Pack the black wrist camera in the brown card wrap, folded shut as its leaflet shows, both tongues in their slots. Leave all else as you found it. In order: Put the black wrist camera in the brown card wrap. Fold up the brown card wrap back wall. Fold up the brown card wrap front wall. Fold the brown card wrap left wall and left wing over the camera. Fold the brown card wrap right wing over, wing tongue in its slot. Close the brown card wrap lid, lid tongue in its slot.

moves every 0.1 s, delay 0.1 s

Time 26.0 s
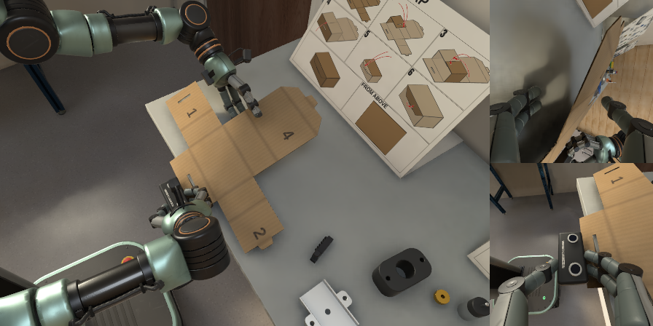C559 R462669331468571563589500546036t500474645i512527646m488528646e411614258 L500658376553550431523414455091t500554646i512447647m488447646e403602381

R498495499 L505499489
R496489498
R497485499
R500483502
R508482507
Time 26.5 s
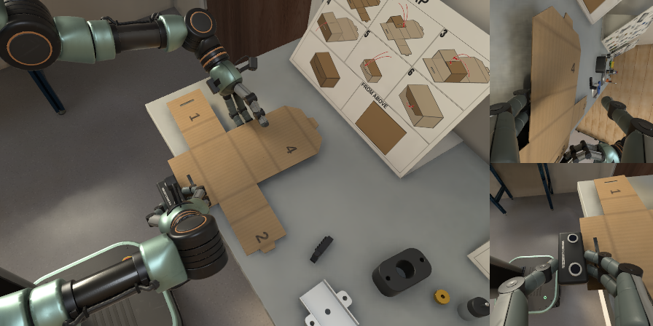C559 R461665331468571563589500546036t500474645i512527646m488528646e410614259 L502658373553550431524414455091t500554646i512447647m488447646e403602379

R516482513
R523487518
R526493520
R528496522
R528499522
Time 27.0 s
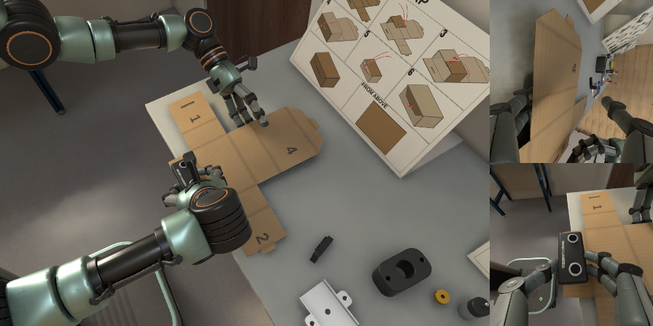C559 R473659340468571563589500546036t500474645i512527646m488528646e423613267 L502658373553550432524414455091t500554646i512447647m488447646e403602379

R526501521
R524503520
R519507516
R511510511
R505510505
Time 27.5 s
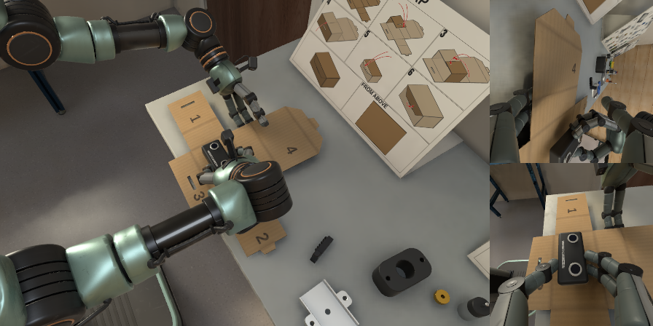C559 R486662350467571563589500546036t500474645i512527646m488528646e436610275 L502658373553550432524414455091t500554646i512447647m488447646e403602379

R501508501
R499507499
R499506499
R499505499 Lm500502501
R499505499t500514496i500489498m500490498
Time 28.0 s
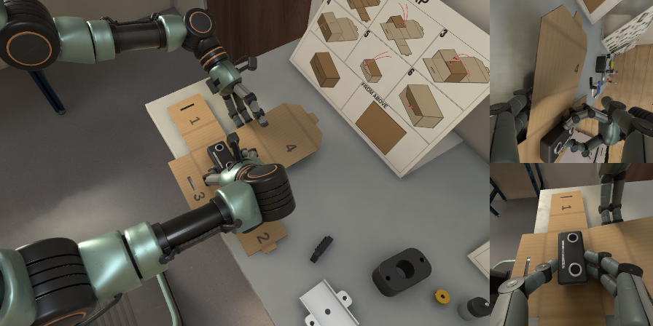C559 R487666351468570563589500546036t500474645i512527646m488528646e438610275 L502658373553550431524414455092t500554646i512447647m488445646e403602379

Rt500505499i500496500m500496500 Lm500504501
Rt500499500i500501500m500501500
Rt500498500i500502500m500502500 Lm500505500
Rt500497500i500503500m500503500
Rt500496500i500504500m500505500 Lm500505500
